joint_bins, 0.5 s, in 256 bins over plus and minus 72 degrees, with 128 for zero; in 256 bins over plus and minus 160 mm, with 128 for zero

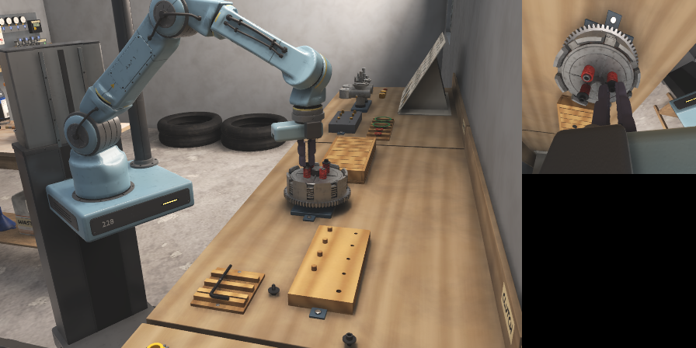R joints -29 41 -4 78 -17 72 32, 594 270 113, 0 0 -100, -46 -89 0, 9. Torso joints 481. Base. Camera 1305 -438 460, -73 59 -35, 64 77 -5

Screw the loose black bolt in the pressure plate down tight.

112 131 99 128 148 131 220 0 128 128 128 128
